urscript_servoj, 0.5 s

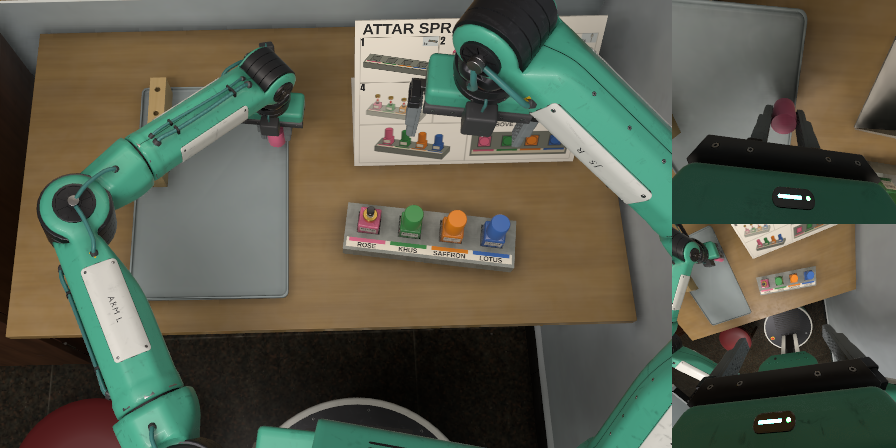R joints 143 15 -98 69 -42 112 -120, 490 -45 561, 0 1 -100, 0 -100 -1, 110. L joints 95 35 -104 78 96 -81 43, 697 239 56, -1 0 -100, 2 -100 0, 33. Torso joints 523. Base. Camera 101 60 1344, 32 3 -95, 11 -99 0
servoj([2.5045, 0.2597, -1.7182, 1.2100, -0.7373, 1.9552, -2.0861]) # right
rq_move(0) # right
servoj([1.6576, 0.6116, -1.8109, 1.3542, 1.6810, -1.4078, 0.7458]) # left
rq_move(178) # left
set_torso([0.523])
set_base([0.000, 0.000, 0.0000])

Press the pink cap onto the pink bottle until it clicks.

servoj([2.5045, 0.2589, -1.7182, 1.2075, -0.7376, 1.9564, -2.0872]) # right
servoj([1.7881, 0.5668, -1.7615, 1.6051, 1.7514, -1.4981, 1.0358]) # left
rq_move(204) # left
set_base([0.000, 0.000, 0.0001])
